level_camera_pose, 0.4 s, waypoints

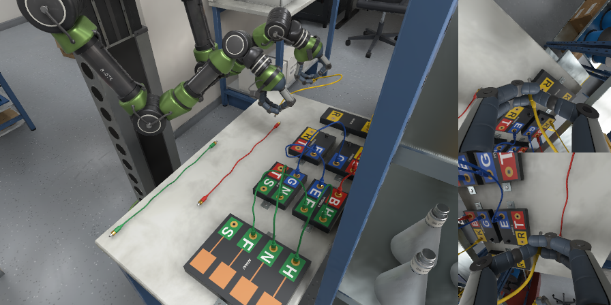R 113 557 759, 27 96 -4, -78 24 57, 0, tips 0 -5 126, 12 0 128, -12 14 131. L 253 558 926, 28 96 -4, 96 -28 -5, 0, tips 0 5 128, 12 -1 128, -12 -13 131. Base. Camera 689, -5 69 73, 100 7 0
R528639440527596496422524557000t500500500i500500500m500500500 L563639482528596496596472495000t500500500i500500500m500500500 B500500500

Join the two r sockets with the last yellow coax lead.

R546641443549587508438528573000t500508495i500494497m500489495 L573642470537588471592468520000t500496499i500504497m500514490
